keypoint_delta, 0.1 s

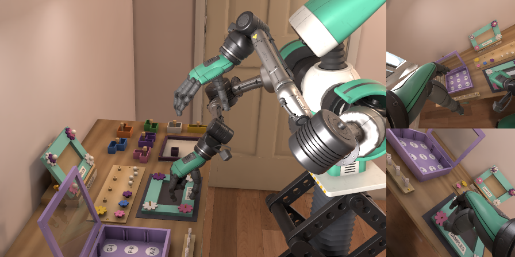R -9 763 1209, -3 100 -2, -95 -3 -30, 22, tips 15 21 124, 15 74 125, 6 43 73, -10 40 65, -21 39 59. L 34 429 1083, 0 100 0, 99 0 15, 96, tips 15 12 123, 21 -106 124, 4 -106 125, -13 -107 122, -28 -104 102. Camera 1617, 1 41 91, 100 -2 0

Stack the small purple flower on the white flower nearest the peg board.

R462490515497500496504501504t500503500i500497500m500500500r500500500l500500501 L500500500
